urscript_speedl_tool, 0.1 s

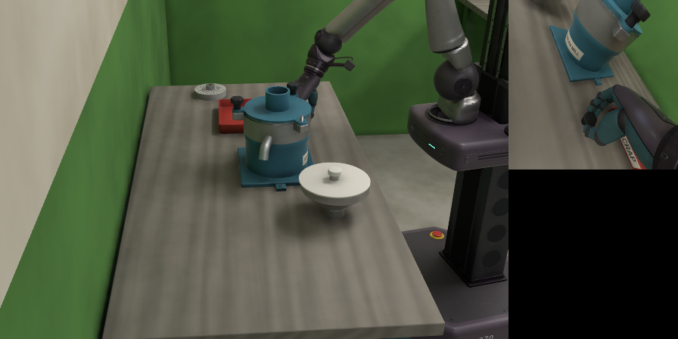R 132 753 1665, 0 100 0, -72 1 -70, 23, tips 15 27 124, 23 65 125, 6 65 125, -10 43 56, -22 42 51. Base. Camera 784, 0 48 88, 100 0 0

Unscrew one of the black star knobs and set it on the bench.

speedl(in_tool([0.000, 0.000, 0.000, 0.00, 0.00, 0.00]), a=5)
rq_move(233)
set_thumb([0.004, 0.036, -0.011])
set_index([0.000, -0.015, -0.002])
set_middle([0.000, -0.016, -0.002])
set_ring([0.000, 0.000, 0.000])
set_little([0.000, 0.000, 0.000])
set_base([0.000, 0.000, 0.00])
